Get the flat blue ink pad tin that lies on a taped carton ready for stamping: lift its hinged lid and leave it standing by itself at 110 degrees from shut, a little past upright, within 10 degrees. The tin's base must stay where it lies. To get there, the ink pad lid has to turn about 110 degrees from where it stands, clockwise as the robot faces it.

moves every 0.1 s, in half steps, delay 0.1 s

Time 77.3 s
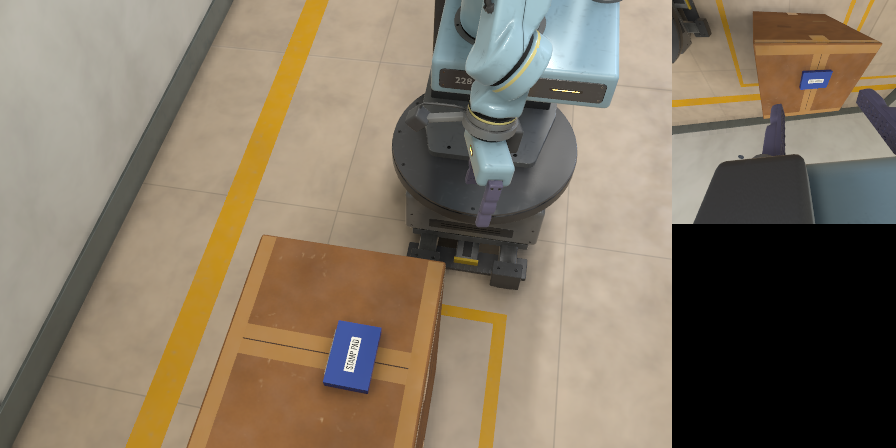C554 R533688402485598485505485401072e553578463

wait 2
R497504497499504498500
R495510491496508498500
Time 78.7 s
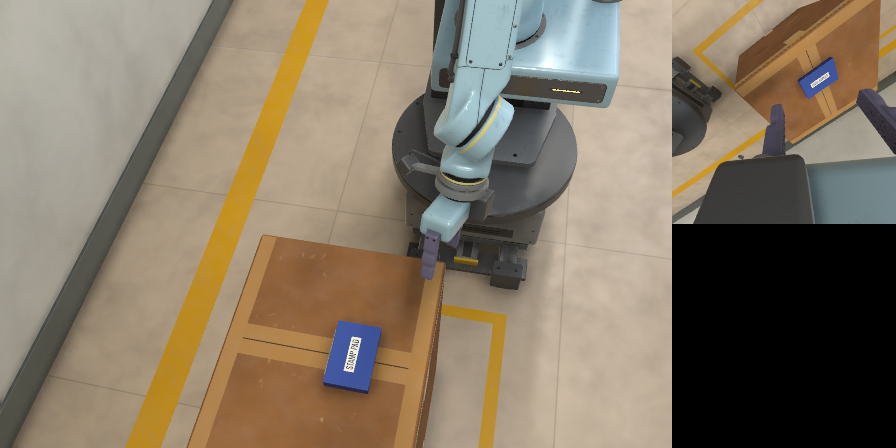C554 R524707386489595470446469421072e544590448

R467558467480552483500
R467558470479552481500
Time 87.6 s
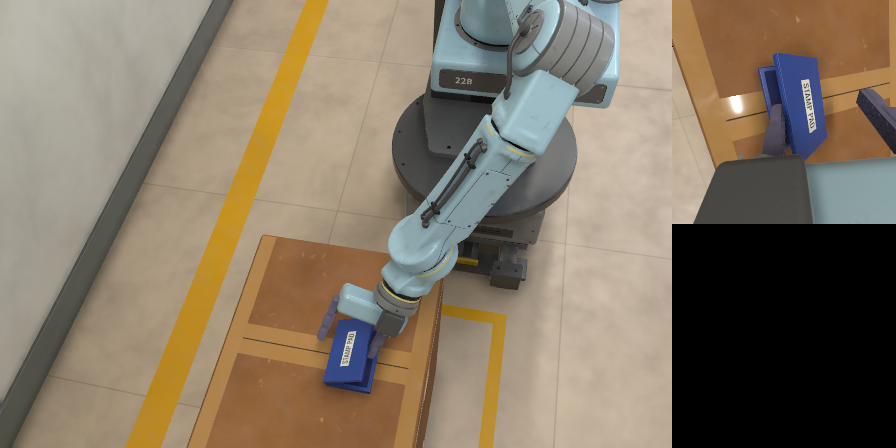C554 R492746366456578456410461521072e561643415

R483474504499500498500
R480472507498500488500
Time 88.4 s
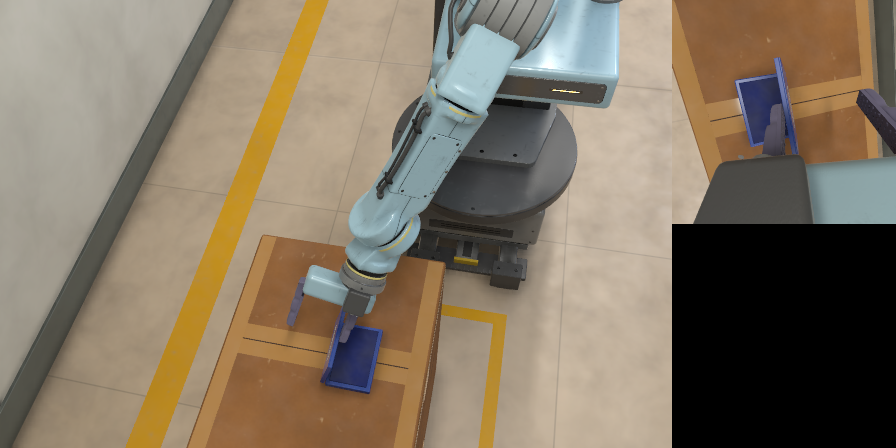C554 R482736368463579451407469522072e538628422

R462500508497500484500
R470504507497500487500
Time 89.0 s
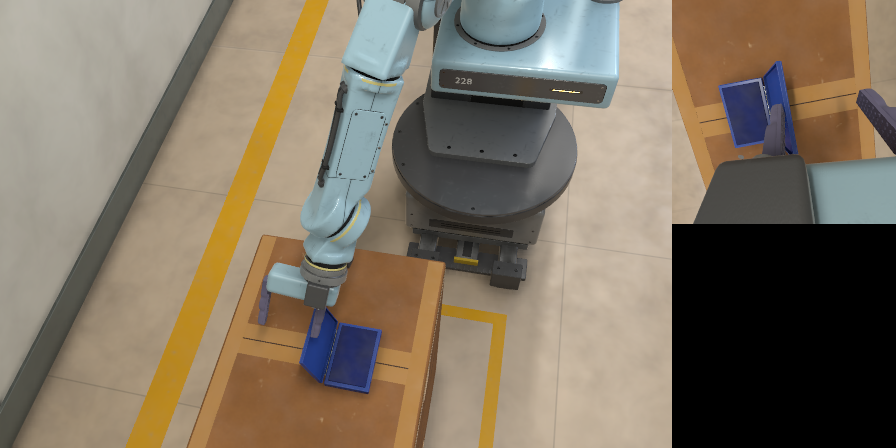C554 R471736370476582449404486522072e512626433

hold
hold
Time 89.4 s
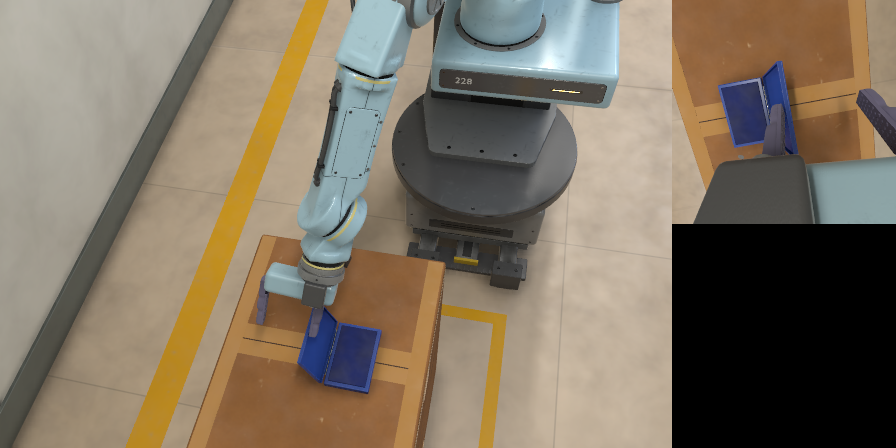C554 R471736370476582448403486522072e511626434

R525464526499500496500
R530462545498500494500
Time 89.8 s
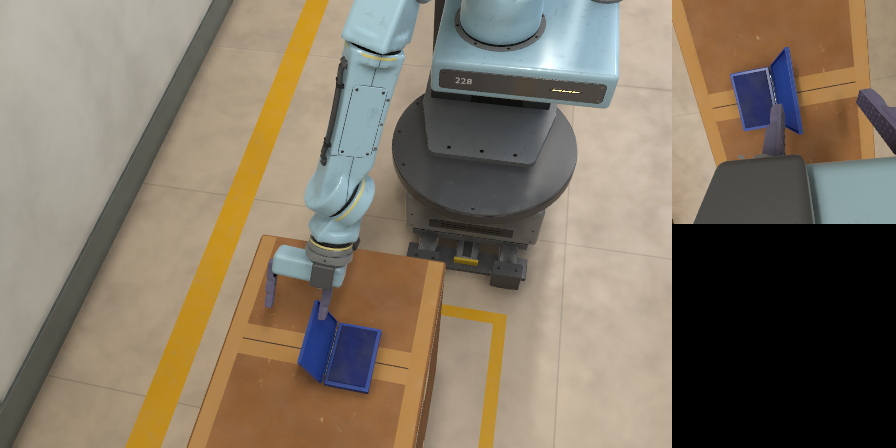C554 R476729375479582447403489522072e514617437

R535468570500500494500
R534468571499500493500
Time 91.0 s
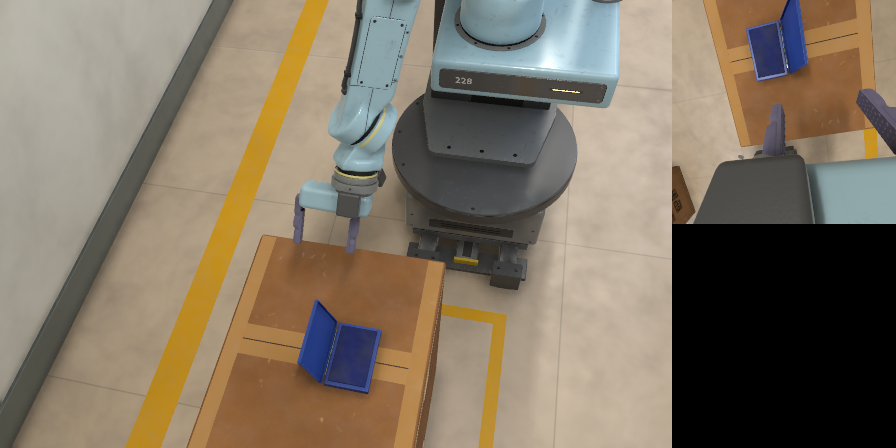C554 R487718396483583447403495523072e520601446

hold
hold
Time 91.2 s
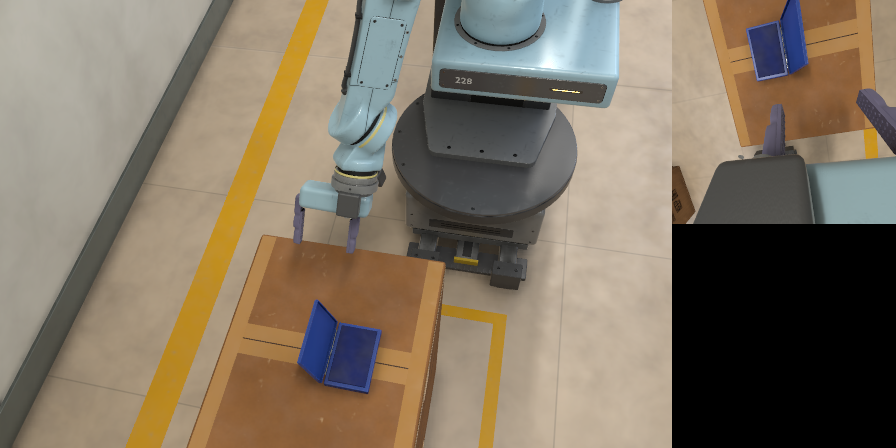C554 R487718396483583447403495523072e520601446

hold
hold
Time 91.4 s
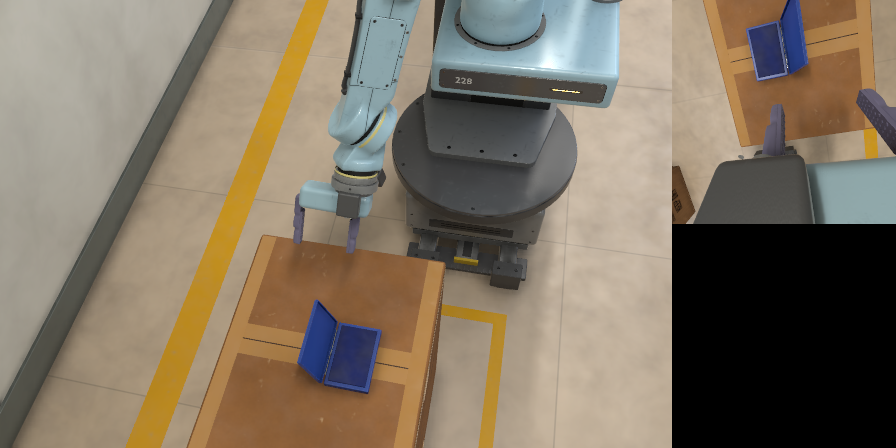C554 R487718396483583447403495523072e520601446

hold
hold
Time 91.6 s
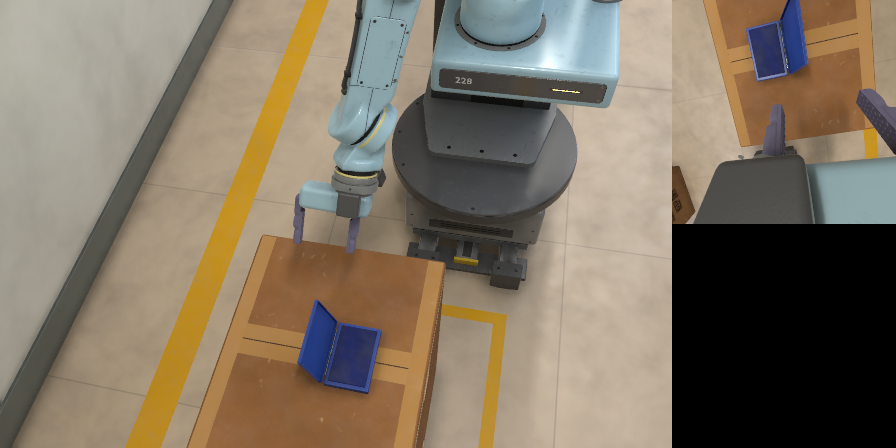C554 R487718396483583447403495523072e520601446

done
